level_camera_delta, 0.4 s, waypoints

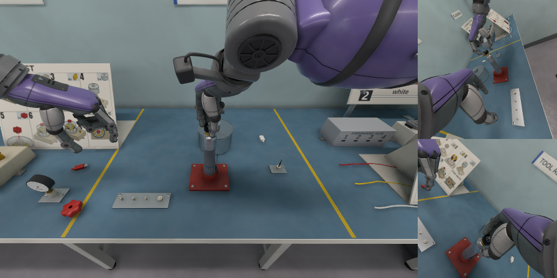R 0 210 294, 0 100 1, -35 -1 94, 31, tips 15 26 124, 24 68 125, 7 75 127, -10 40 65. L -235 217 249, 0 100 0, -87 0 -49, 32, tips 15 -14 124, 15 -79 126, 6 -44 74, -10 -40 65. Base. Head 0 40. Camera 420, 0 64 77, 100 0 0

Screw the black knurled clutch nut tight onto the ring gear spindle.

R502501510499500500497t501500500i500500500m499493498r500500499 L501500500500500500501t500500500i500500500m500500500r500500500 B501500500 E500500
